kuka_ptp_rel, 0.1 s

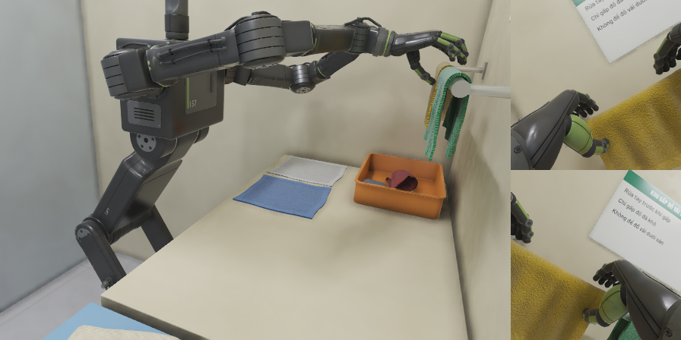R joints 106 -1 -94 65 26 -59 89, 695 111 1247, 70 16 -69, 70 -1 71, 58, tips 15 11 124, 21 83 125, 4 83 126, -12 84 121, -27 86 109. L joints 76 51 -47 88 46 -44 34, 688 299 1247, 70 -18 -69, -70 1 -71, 58, tips 15 -10 124, 21 -83 125, 4 -84 125, -13 -84 122, -27 -86 110. Torso joints 442. Base. Camera 636 -880 1293, -36 87 -34, 92 40 5

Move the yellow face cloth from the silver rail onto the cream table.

R: GRIP(39.8)
R: SET_thumb({thumb_x -0.1, thumb_y 13.7, thumb_z 0.1})
R: SET_index({index_x 0.0, index_y -12.2, index_z 0.0})
R: SET_middle({middle_x 0.0, middle_y -12.1, middle_z 0.0})
R: SET_ring({ring_x 0.0, ring_y -12.2, ring_z 0.0})
R: SET_little({little_x -0.2, little_y -12.6, little_z -0.4})
L: GRIP(40.5)
L: SET_thumb({thumb_x -0.1, thumb_y -13.0, thumb_z 0.0})
L: SET_index({index_x 0.0, index_y 12.2, index_z 0.0})
L: SET_middle({middle_x 0.0, middle_y 12.0, middle_z 0.0})
L: SET_ring({ring_x 0.0, ring_y 12.2, ring_z 0.0})
L: SET_little({little_x -0.1, little_y 11.0, little_z 0.0})
